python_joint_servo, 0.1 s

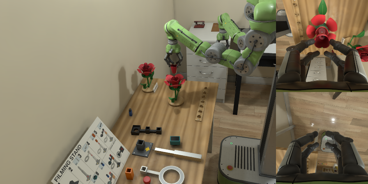R joints 56 -32 80 62 124 142 -121, 281 -497 168, 0 0 -100, -99 -17 0, 18, tips 18 -17 147, 18 17 147, -18 17 147, -18 -17 147. L joints -21 16 71 30 106 164 -54, 552 17 305, 0 0 -100, 100 -1 0, 36, tips 19 26 146, 18 -26 146, -18 -14 143, -18 13 143. Torso joints 752. Base. Camera 197 1406 1094, 35 -75 -56, -93 -33 -14
right.servo_j([0.978, -0.562, 1.401, 1.081, 2.172, 2.477, -2.119])
right.gripper.move(0.018)
right.move_thumb(0.018, -0.017, 0.147)
right.move_index(0.018, 0.017, 0.147)
right.move_middle(-0.018, 0.017, 0.147)
right.move_ring(-0.018, -0.017, 0.147)
left.servo_j([-0.361, 0.287, 1.245, 0.530, 1.853, 2.861, -0.941])
left.gripper.move(0.036)
left.move_thumb(0.019, 0.026, 0.146)
left.move_index(0.018, -0.026, 0.146)
left.move_middle(-0.018, -0.014, 0.143)
left.move_ring(-0.018, 0.013, 0.143)
torso.move(0.752)
base.move(0.000, 0.000, 0.000)

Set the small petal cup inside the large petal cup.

right.servo_j([0.976, -0.564, 1.402, 1.083, 2.170, 2.477, -2.117])
right.move_middle(-0.018, 0.017, 0.146)
left.servo_j([-0.359, 0.288, 1.243, 0.530, 1.854, 2.860, -0.942])
left.gripper.move(0.022)
left.move_thumb(0.019, 0.017, 0.144)
left.move_index(0.018, -0.012, 0.142)
left.move_ring(-0.018, 0.014, 0.143)
